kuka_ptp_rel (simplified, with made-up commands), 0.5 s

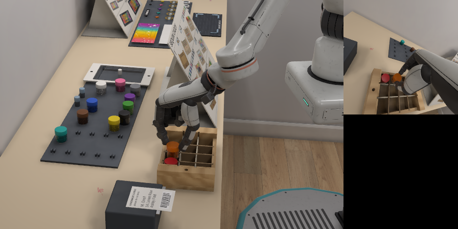R joints -42 32 98 -67 62 95, 610 307 81, 4 -1 -100, 80 -60 4, 15, tips 22 42 177, 21 93 178, 10 64 89, -15 61 80, -31 59 73. Torso joints 523. Base. Camera 801 1549 859, -13 -86 -49, -99 13 2

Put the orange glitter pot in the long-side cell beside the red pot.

PTP_REL {A1 -0.08, A2 1.80, A3 0.23, A4 -0.79, A5 -1.45, A6 2.53}
GRIP(0.0)
SET_thumb({thumb_x -0.7, thumb_y -1.0, thumb_z 0.1})
SET_index({index_x 0.2, index_y 1.2, index_z 0.1})
SET_middle({middle_x -0.8, middle_y -0.9, middle_z 5.2})
SET_ring({ring_x 0.2, ring_y -1.7, ring_z 4.3})
SET_little({little_x 0.4, little_y -1.3, little_z 3.0})
